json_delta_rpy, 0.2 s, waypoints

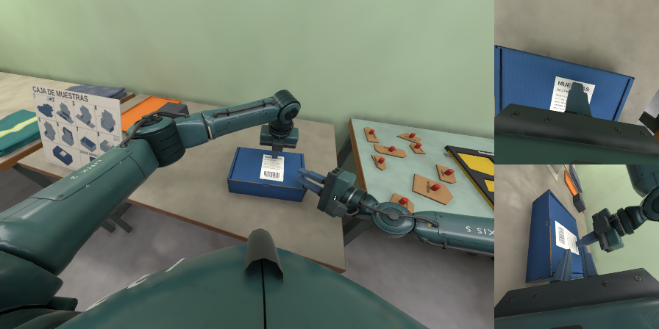R 425 -131 132, 70 68 -22, 32 -3 95, 18. L 550 -64 95, 20 -2 -98, -9 -100 0, 0. Base. Head 4 46. Camera 110 5 496, 69 5 -72, 7 -100 0

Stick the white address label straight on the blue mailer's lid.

{"right": {"position": {"x": -4.2, "y": -38.5, "z": 19.3}, "rotation": {"roll": 0.3, "pitch": 2.5, "yaw": 0.5}, "grip": 0.53}, "left": {"position": {"x": -24.2, "y": 2.4, "z": 6.0}, "rotation": {"roll": -0.1, "pitch": -0.1, "yaw": 0.0}}}
